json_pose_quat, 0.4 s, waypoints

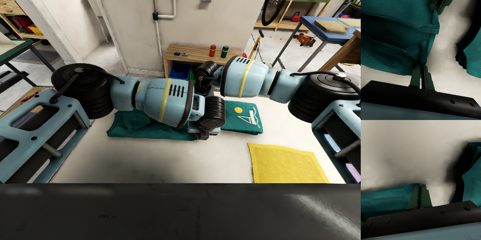R 571 -80 835, -3 7 -100, -3 -100 -7, 6. L 433 -77 835, 18 7 -98, -2 -100 -7, 6. Base. Head 0 55. Camera 183 0 1305, 58 0 -82, 0 -100 0
{"right": {"position": [0.571, -0.080, 0.835], "rotation": [0.035, -0.999, 0.017, 0.018], "gripper": 0.006}, "left": {"position": [0.433, -0.077, 0.835], "rotation": [0.035, -0.995, 0.015, -0.090], "gripper": 0.006}, "base": [0.000, 0.000, 0.000], "head": [0.000, 0.959]}

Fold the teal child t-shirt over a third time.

{"right": {"position": [0.571, -0.079, 0.857], "rotation": [0.034, -0.999, 0.017, 0.019], "gripper": 0.007}, "left": {"position": [0.434, -0.072, 0.860], "rotation": [0.037, -0.995, 0.015, -0.089], "gripper": 0.000}}
